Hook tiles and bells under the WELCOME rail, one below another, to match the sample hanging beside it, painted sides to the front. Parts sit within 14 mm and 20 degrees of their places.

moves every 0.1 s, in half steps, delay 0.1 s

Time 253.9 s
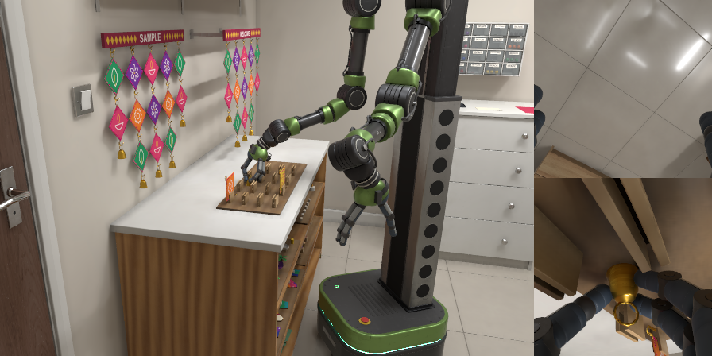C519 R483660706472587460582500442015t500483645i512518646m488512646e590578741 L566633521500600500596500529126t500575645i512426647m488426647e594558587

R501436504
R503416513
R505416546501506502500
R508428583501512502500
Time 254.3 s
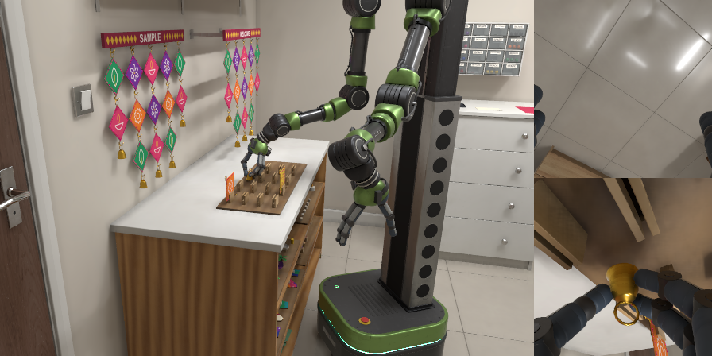C519 R483649707472587460582500442015t500483645i512518646m488512646e594578743 L566633521500600500596500529126t500575645i512426647m488426647e594558587

R513448616504516502500
R513462631504518502500t500508497i500492498m500494498
R514470639504520502500t500509497
R514474639504520502500t500510496i500491497m500493497
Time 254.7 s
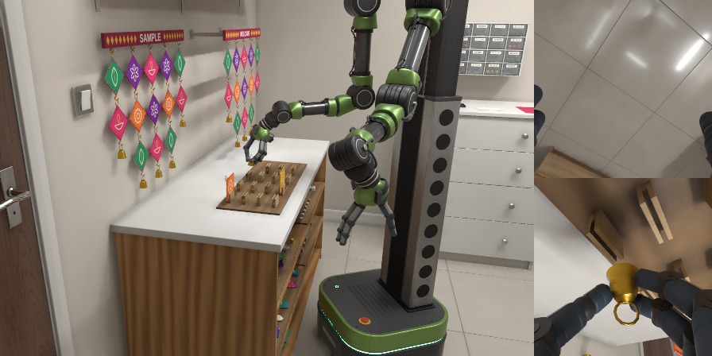C519 R485641725468588465576502435015t500483645i512518646m488512646e602578743 L566633521500600500596500529126t500575645i512426647m488426647e594558587

R514474639505520503500
R514474639505520503500t500509497
R514474639507520502500
R516474640506520500500
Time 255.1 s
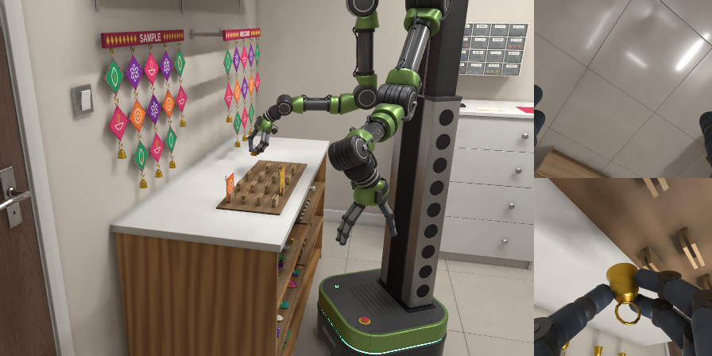C519 R487636748463588471568505427014t500483645i512518646m488512646e605578741 L566633521500600500596500529126t500575645i512426647m488426647e594558587

R516474640506520500500
R516472640504522502500
R514474639505522503500
R514474639505520503500
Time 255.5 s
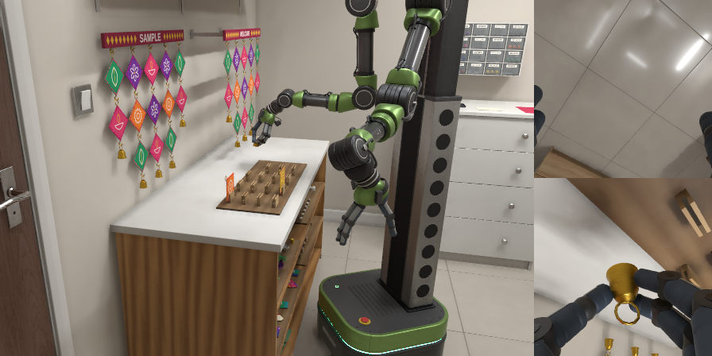C519 R489632771459588477559507420014t500483645i512518646m488512646e602578739 L566633521500600500596500529126t500575645i512426647m488426647e594558587

R514474639507520502500
R516474640506520500500
R514474639506520500500
R516474640504520502500
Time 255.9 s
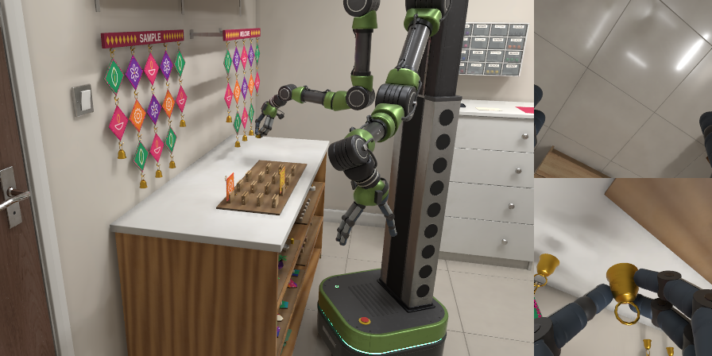C519 R491628794456588485550510414014t500483645i512518646m488512646e596578741 L566633521500600500596500529126t500575645i512426647m488426647e594558587

R514474639505520503500
R516474640505520503500
R514474639507520502500
R514472639506520500500
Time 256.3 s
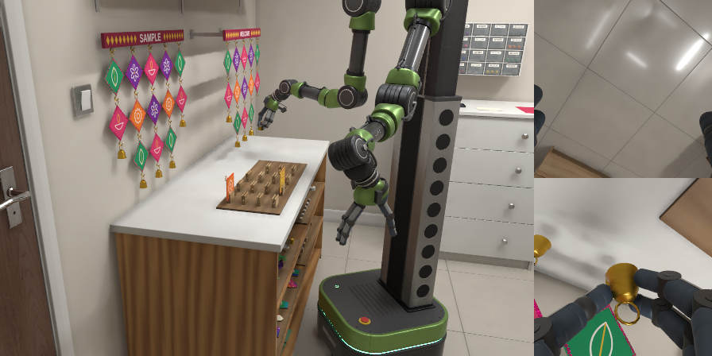C519 R493624817453588492540513409014t500483645i512518646m488512646e588578748 L566633521500600500596500529126t500575645i512426647m488426647e594558587

R514472639506522500500
R514474639506522500500
R516474637506520500500i500490496m500494498
R516474637505520503500
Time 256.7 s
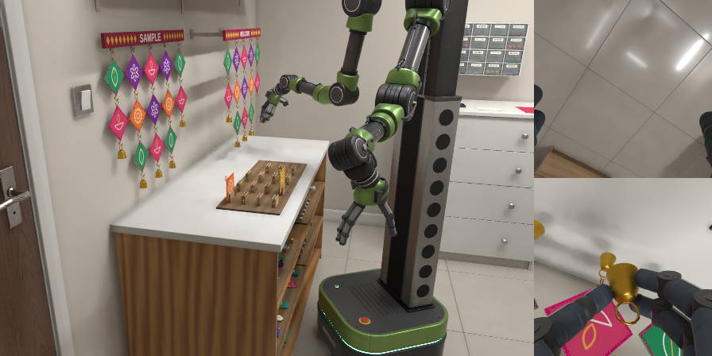C519 R495619841452588500528516405014t500483645i512518646m488512646e581576759 L566633522500600500596500529126t500575645i512426647m488426647e594558587

R516472637505520503500
R514472639505520503500
R514472639506520500500
R516472637506520500500
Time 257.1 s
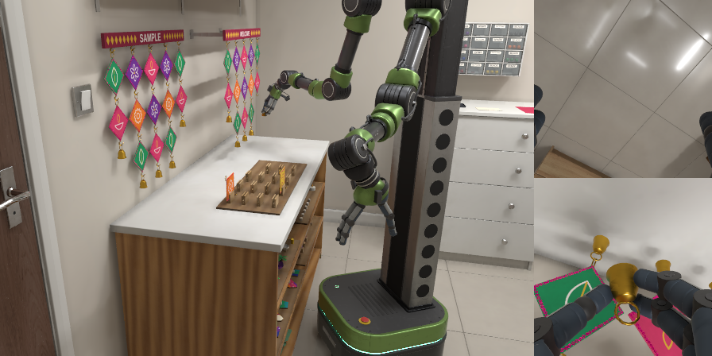C519 R498615864451587508518518403014t500483645i512517646m488512646e575572772 L566633522500600500596500529126t500575645i512426647m488426647e594558587

R516472637506522500500
R513474634505522503500
R500476622505520503500
R485480605505518503500
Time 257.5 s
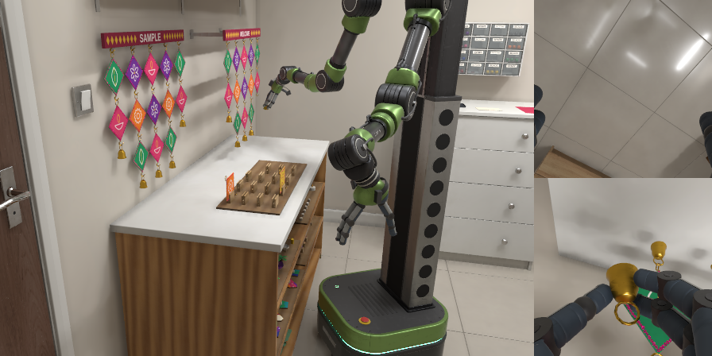C519 R500611887452586516506521402014t500483645i512517646m488512646e569563787 L566633522500600500596500529126t500575645i512426647m488426647e594558587

R471484573506514500500
R464490544503512500500
R472494516
R485496505t500505499i500493497m500496499
